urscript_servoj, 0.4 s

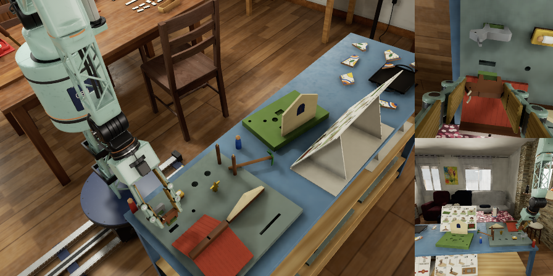R joints 12 57 129 -10 -34 -1, 752 -115 112, 49 0 -87, 1 100 0, 64. Torso joints 355. Camera 1349 -369 1064, -55 43 -72, 70 71 -11
servoj([0.2028, 0.9922, 2.2440, -0.1717, -0.6018, -0.0239])
rq_move(163)
set_torso([0.355])

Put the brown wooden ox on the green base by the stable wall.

servoj([0.0757, 0.8851, 2.3489, -0.0423, -0.5973, -0.0072])
rq_move(177)
